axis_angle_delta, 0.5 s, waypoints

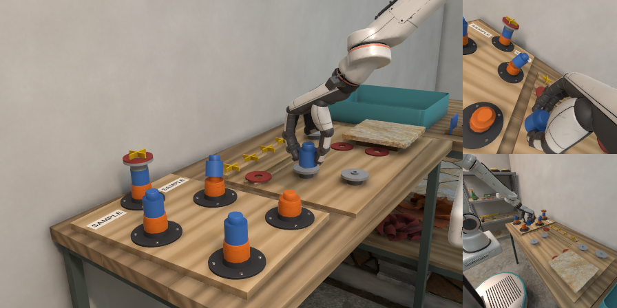R 521 34 964, 0 1 -100, 97 -26 0, 38, tips 21 35 177, 34 94 178, 9 96 178, -15 60 79, -31 59 72. Base. Camera 151 1050 1355, 47 -81 -34, -87 -49 -4

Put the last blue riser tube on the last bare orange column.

position: 0.2 9.8 -0.6; rotation: 0.00 0.04 -1.00 13.9; gripper: 2.4; thumb: 0.1 1.1 -0.2; index: -0.2 -0.8 -0.2; middle: 0.0 -0.4 -0.2; ring: 0.0 0.0 0.0; little: 0.1 -0.1 0.1
base: 0.0 0.0 0.0
